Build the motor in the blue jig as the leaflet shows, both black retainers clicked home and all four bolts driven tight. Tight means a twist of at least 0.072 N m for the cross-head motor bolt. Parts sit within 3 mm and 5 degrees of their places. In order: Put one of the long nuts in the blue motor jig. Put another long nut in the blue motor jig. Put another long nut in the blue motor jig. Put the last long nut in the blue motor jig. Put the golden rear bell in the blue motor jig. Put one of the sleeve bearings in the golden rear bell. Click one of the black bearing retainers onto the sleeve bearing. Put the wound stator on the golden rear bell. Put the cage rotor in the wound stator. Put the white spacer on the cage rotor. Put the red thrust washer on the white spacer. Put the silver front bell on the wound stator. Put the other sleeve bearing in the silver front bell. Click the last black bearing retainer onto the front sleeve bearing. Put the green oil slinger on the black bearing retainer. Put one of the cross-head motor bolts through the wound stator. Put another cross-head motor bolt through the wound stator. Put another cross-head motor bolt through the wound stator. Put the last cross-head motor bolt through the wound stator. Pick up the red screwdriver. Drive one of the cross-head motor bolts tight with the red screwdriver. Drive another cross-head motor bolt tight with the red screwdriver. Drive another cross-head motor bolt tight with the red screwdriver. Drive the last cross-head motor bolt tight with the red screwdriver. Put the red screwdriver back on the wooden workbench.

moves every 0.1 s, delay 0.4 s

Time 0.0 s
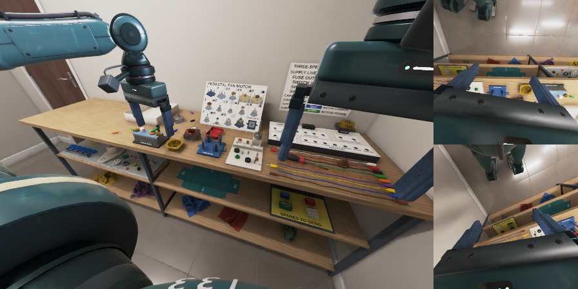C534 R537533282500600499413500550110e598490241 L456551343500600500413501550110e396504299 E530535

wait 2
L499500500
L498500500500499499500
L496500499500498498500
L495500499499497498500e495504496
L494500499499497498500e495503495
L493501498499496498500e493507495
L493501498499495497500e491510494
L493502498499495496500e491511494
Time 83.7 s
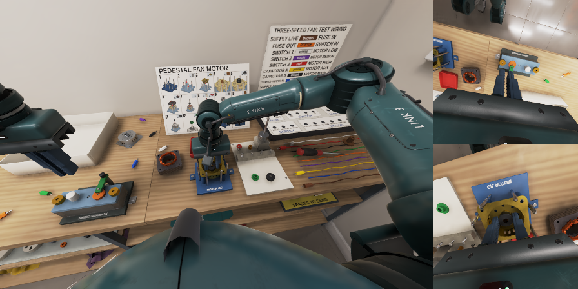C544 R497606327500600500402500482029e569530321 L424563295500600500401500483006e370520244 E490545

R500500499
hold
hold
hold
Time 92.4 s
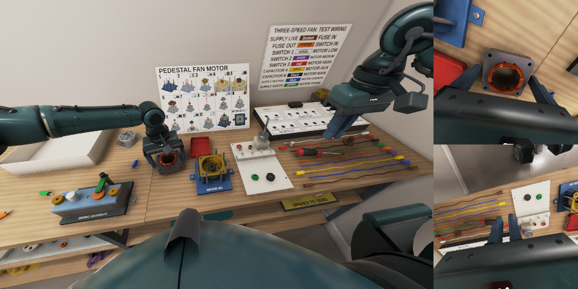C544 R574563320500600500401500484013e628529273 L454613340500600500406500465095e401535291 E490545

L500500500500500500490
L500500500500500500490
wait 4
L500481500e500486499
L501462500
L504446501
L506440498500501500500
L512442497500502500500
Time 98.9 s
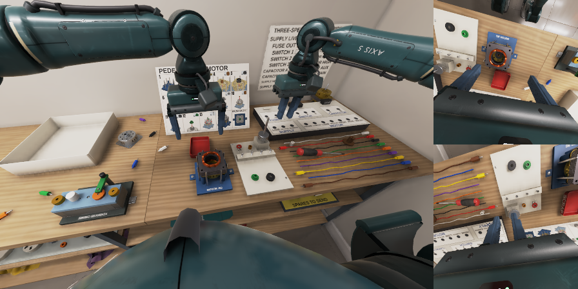C544 R554571356501600499401500483024e605521303 L486561324501600499401500484102e416508293 E490545

R501504500 L451501477
L450501477500500501500
L450501478
L451501478
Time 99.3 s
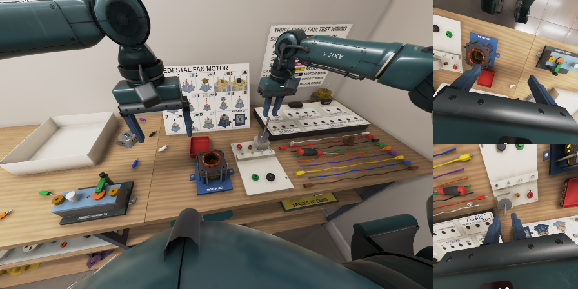C544 R549576365500600499402500482024e599523308 L465559314501600500401501484102e397509281 E490545

L451501477
L452503478e472516453
L458508481
L468512486
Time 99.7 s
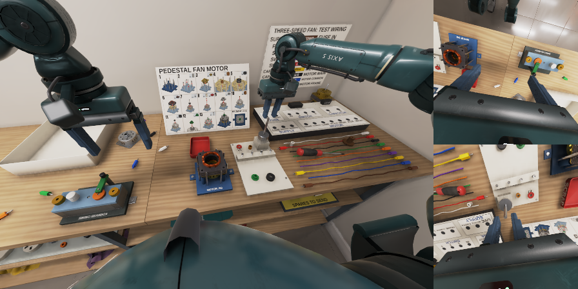C544 R549577365500600500402500482024e599523308 L443559305501600500401501484102e380515264 E490545

R500500501 L483509492
hold
L500500500
L500500501
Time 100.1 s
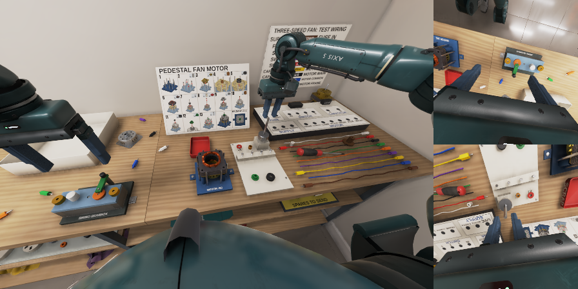C544 R549577365500600500402500482024e599523308 L425562296501600500401501484102e370522247 E490545

L499500501501500500500
L500500500
hold
hold
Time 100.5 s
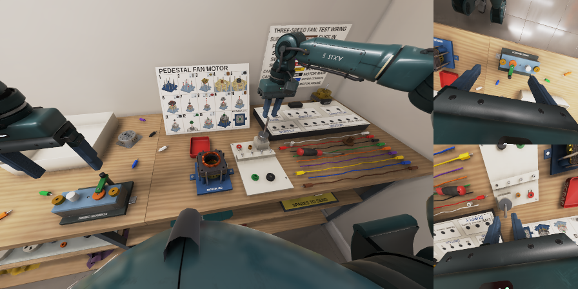C544 R549577365500600500402500482024e599523308 L424563296500600499401500484102e369523245 E490545

hold
R500507499
R500515499
R500522499
R500524500
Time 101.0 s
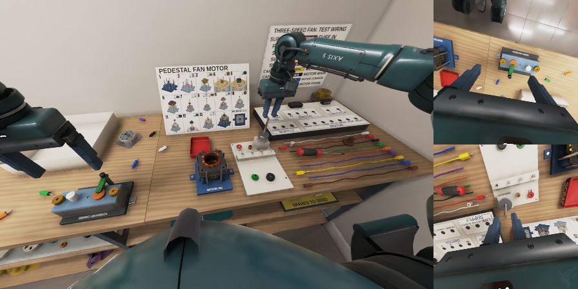C544 R549577365500600500402500482024e599523308 L424563296500600500401500484102e369523245 E490545

R500524500
R500522500
R500514500
hold
